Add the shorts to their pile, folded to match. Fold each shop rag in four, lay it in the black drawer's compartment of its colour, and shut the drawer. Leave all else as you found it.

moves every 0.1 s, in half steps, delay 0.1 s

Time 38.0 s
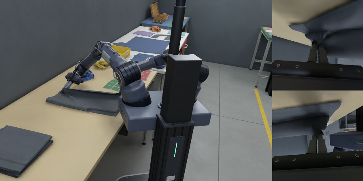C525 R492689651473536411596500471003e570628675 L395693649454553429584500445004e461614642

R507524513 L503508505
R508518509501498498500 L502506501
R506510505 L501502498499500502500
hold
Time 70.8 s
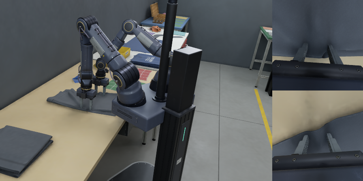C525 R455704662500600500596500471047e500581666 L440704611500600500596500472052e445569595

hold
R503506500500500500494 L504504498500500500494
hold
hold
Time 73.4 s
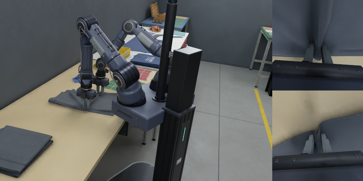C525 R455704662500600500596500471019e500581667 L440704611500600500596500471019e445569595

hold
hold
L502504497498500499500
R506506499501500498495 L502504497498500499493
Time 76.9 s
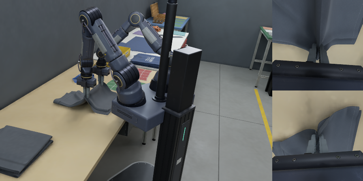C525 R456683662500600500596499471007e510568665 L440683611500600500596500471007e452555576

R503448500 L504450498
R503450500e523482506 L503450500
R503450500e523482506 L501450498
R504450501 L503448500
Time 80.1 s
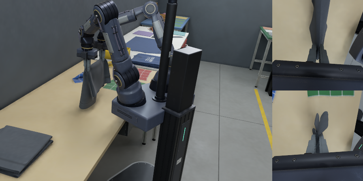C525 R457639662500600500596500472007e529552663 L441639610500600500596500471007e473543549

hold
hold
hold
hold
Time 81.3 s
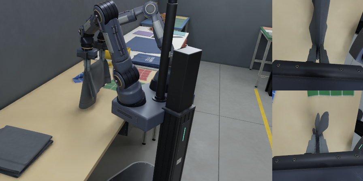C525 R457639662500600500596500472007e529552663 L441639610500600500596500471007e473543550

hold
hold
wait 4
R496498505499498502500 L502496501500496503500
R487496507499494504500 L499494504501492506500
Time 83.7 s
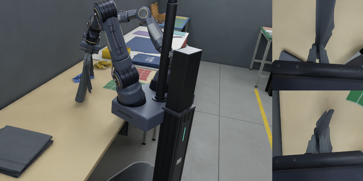C525 R429633673478597492597523512007e520561671 L437632621477597493596524513007e472543557

R470488509500484510500 L496490515498484509500
R468488508500484510500 L496488515500484510500
R468490508500484510500 L496488515500484510500
R470490509500484510500 L498490516500484510500
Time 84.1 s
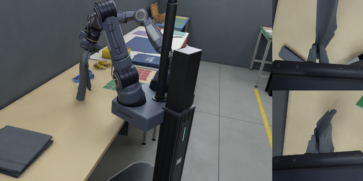C525 R422631675473596489593529522007e517566673 L435631624472595489593530523007e472543561

R470488509500484510500 L496490518498484509500
R470488509500484510500 L496488518497484510500
R468488508500484510500 L496488518499484512500
R469490506500484510500 L498490516500484510500
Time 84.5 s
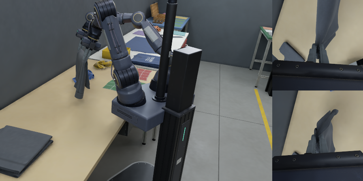C525 R415629677467593484587536534007e512572674 L434629628466593484586537534007e471543567

R471490505500486510500 L496490515501486508500
R475490503498486509500 L496490515499486507500
R482492504499490507500 L499492512499490507500
R488494503499492504500 L499494507498492506500
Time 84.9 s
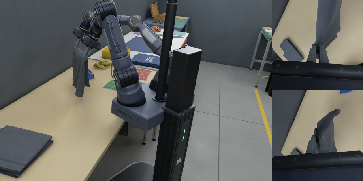C525 R409627678464591480581541541007e507577675 L433627631463591481581542542007e471544572

R494496501500496503500 L500494503
L502496501
hold
hold
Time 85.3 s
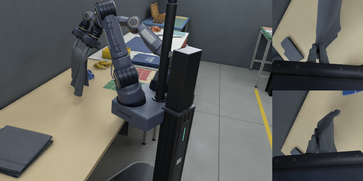C525 R408627678463591480580542543007e506578674 L433627632462590479579543543007e471544573

hold
hold
R501496498
hold
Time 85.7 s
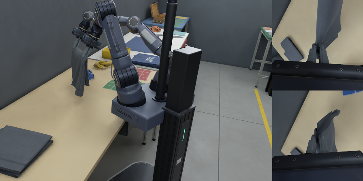C525 R408627679463591480580542543007e506578674 L433627632462590479579543543007e471544573

R501498498
hold
hold
hold
hold
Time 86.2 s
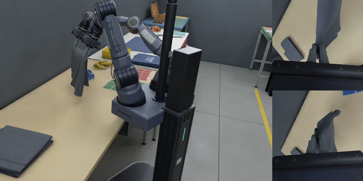C525 R408627678463591480580542543007e506579674 L433627632462590479580543543007e471544573

hold
hold
B500503503
B502510511
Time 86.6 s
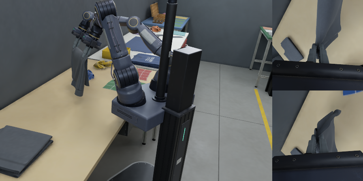C525 R408627678463591480580542543007e506579674 L433627632462590479580543543007e471544573

B503519522
B505530533
B506540544
B507548553
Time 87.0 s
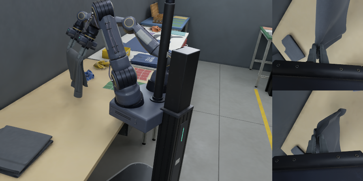C525 R398627667464591478578542547007e496579667 L425627622463590477577543547007e466544564

B507555562
B507560567
B507566573
B508569576
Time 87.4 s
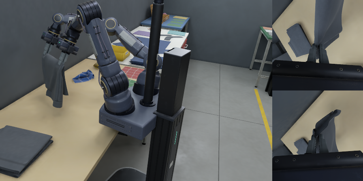C525 R370627625469591472569542559007e467578643 L405627585468590471568543559007e455544536

B508572579
B508573580
B507572580
B507568576
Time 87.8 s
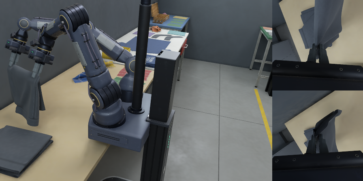C525 R343627557477591465552542575007e430578593 L387627527476590464551543574006e448544487

B507565572
B507559565
B507551558
B506544550
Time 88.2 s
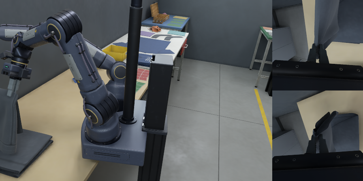C525 R335627498484591461536542584007e413578553 L384627478484590460535543583006e451544453

B505534538
B504526528
B503515517
hold
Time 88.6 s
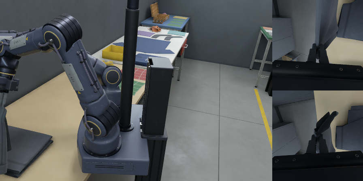C525 R335627470488591460527542587007e409578537 L386627455488590459527543586006e454544440

hold
hold
hold
hold
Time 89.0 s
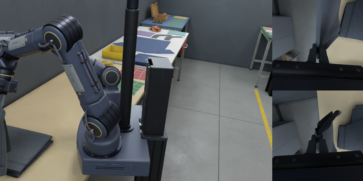C525 R335627468488591460527542587007e408578535 L386627453488590458526543586006e455544438

hold
hold
hold
hold
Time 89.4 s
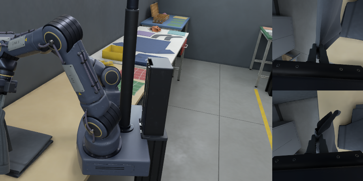C525 R336627467488591460526542587007e408579534 L386627452488590459526543586006e455544438

hold
hold
hold
hold
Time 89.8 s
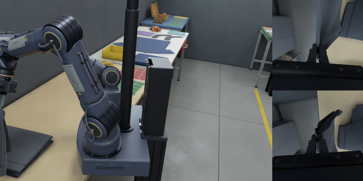C525 R336627467488591460526542587007e408579534 L386627452488590459526543586006e455544438

hold
hold
hold
hold
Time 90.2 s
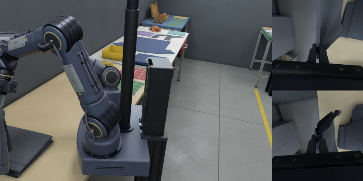C525 R336627468488591460526542587007e408579534 L386627452488590459526543586006e455544438

hold
hold
hold
hold
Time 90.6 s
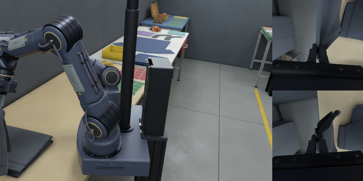C525 R336627467488591460526542587007e408579534 L386627452488590459526543586006e455544438

hold
hold
hold
hold
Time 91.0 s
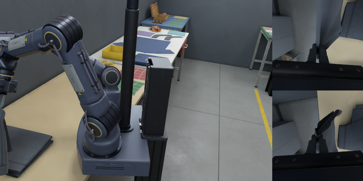C525 R336627468488591460526542587007e408579534 L386627452488590459526543586006e455544438

hold
hold
hold
hold
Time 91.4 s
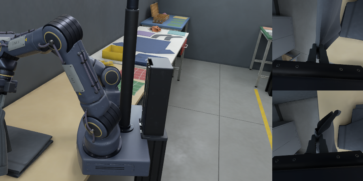C525 R336627467488591460526542587007e408579534 L386627452488590459526543586006e455544438

hold
hold
hold
hold
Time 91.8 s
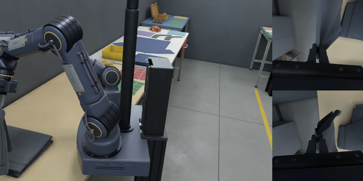C525 R336627468488591460526542587007e408579534 L386627452488590459526543586006e455544438

hold
hold
hold
hold
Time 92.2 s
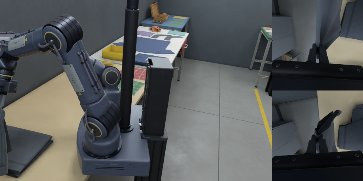C525 R336627467488591460526542587007e408579534 L386627452488590459526543586006e455544438

hold
hold
R505506504 L503506502
R505514507499500502500 L505514507
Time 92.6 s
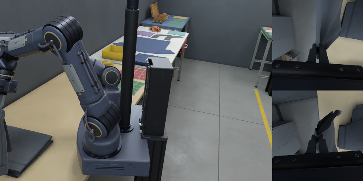C525 R336627467488591460526542587007e408579534 L386627452488590459526543586006e455544438

R505520509 L505522509499500502500
R507524511496500502500 L507526511
R509528512 L507528511497500500500
R509530512496498502500 L507528511
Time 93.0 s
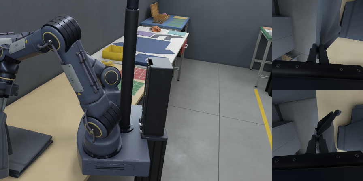C525 R336631469488590459526543586007e408577538 L387631454488590458526544586006e453545439

R507530513 L507530513496498502500
R508528516496500502500 L506530515
R508524519496500502500 L508526519498500503500
R510522523496500502500 L511522521496500502500
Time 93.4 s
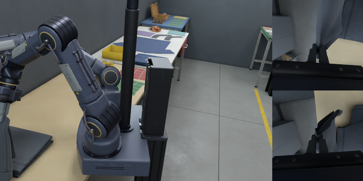C525 R337638471487589456526545585007e408576543 L387638456487589456525546585006e450546442

R510520523496500502500 L510520526496500502500
R510520526496500502500 L510522526496500502500
R510522526496500502500 L509522525496500502500
R510520526496498502500 L510520523496500502500
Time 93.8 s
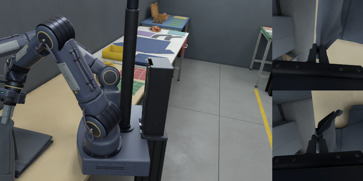C525 R339644477486587454525548584007e409574551 L389644462486587454525549584006e446547448

R509520525496498502500 L509520525496500502500
R509522525496500502500 L510522526496500502500
R509520525496500502500 L510522526
R510520526494500501500 L511522524496500502500
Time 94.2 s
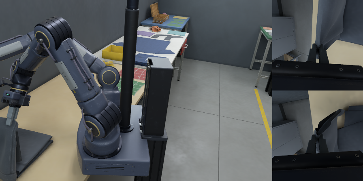C525 R340648481485586451524551583007e409574555 L390648466485586451525551582006e443548452

R510520526 L510520526494500501500
R510520526496500502500 L509518525494498501500
R510520526495500503500 L509520525496498502500
R510518526493500502500 L510520526495500503500
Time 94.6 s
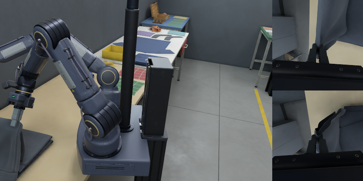C525 R342652486485584449524553581007e409574561 L392652471485584448524554581006e440551458

R510518526494500501500 L510518526493500502500
R510518526494500501500 L510518526493500502500
R511518524493500502500 L511518524494500501500
R510518523493500502500 L511518524496500502500
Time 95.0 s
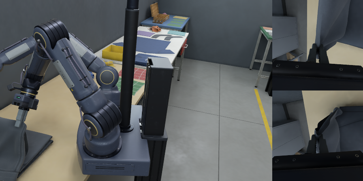C525 R344657493484582445524558578007e410576569 L394657477484582444523558578006e437554467

R509518525496500502500 L510518523496500502500
R508516522496500502500 L508516522495500503500
R508510516496500502500 L508512516
R506506512 L506508512497500500500
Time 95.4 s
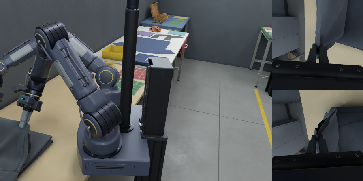C525 R345661497483580442523560576007e410577574 L395660482483580442523560576006e436556472

R505504507 L503504505
hold
hold
R501498498499500502500 L504498498499500502500
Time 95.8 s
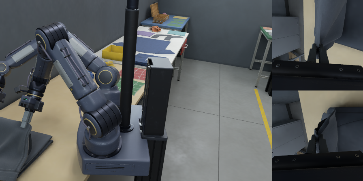C525 R346662499482579441523561576007e410578576 L396662484483579441523561576006e435557474

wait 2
L501498498
hold
L501498496
R501498496
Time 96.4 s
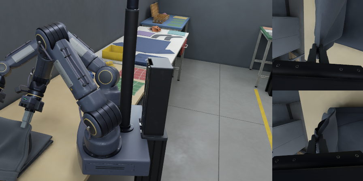C525 R346662499482579441523562575007e410578576 L396662484482579441523562575006e435557474

hold
hold
hold
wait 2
R503502505 L505504504
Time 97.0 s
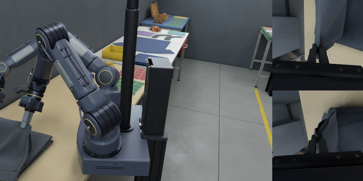C525 R345662498482579441523562575007e410578576 L396662483482579441523562575006e435557474

R505506509497500500500 L505508509497500500500
R508512516494500501500 L508512516496500502500
R508516519493500502500 L508514519493500502500
R510518523495498503500 L509518520493498502500
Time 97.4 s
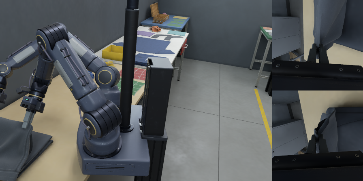C525 R346664501482577439523564573007e411580580 L397664486482577439522564574006e434560479

R508516522495498503500 L508518522493498502500
R510518523493500502500 L510518523495500503500
R510518523493500502500 L510518523495500503500
R510518523493500502500 L511518521493500502500
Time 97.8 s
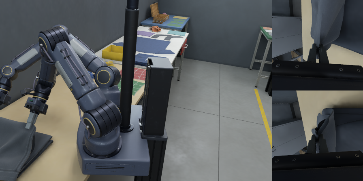C525 R348668506481574436521567571007e411583585 L398668491481574436521567571006e434563484

R508518522493500502500 L509518520493500502500
R508518522493500502500 L508520522493500502500
R508516522 L510518523
R508518522496500502500 L510518523495500503500
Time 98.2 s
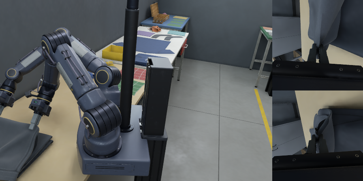C525 R349672511480571432520571568007e412588592 L399672496480571432520571568006e433568491

R510518523493500502500 L511518521493500502500
R510520523493500502500 L510520523493500502500
R508518522493500502500 L508518522493500502500
R508518522493500502500 L509520520493500502500
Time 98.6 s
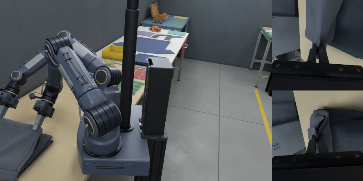C525 R351676516479568430519573565007e414593598 L401676501479568429519574565006e434573498

R508518522493500502500 L509520520493500502500
R508518522493500502500 L508520522495500503500
R508520522493500502500 L510520523495500503500
R510520523495500503500 L510520523494500501500
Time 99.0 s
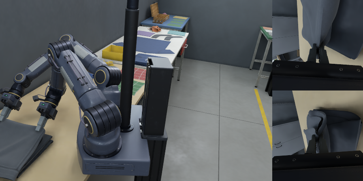C525 R352681521478563426518577561007e417601605 L402681506478564426518577561006e435581506

R508520522495500503500e515540530 L510520523494500501500
R508518522493500502500 L509520520493500502500
R508520522493500502500 L509518520493500502500
R508518522493500502500 L508518522495500503500
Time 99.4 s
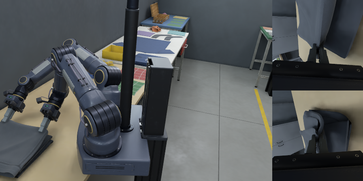C525 R353685525477560423517580558007e419607610 L404685510477560423517580558006e435587510

R508518522 L508518522495500503500
R508514522496500502500 L509516520496500502500
R508512519496500502500 L509514520496500502500
R508510516 L508510516497500500500
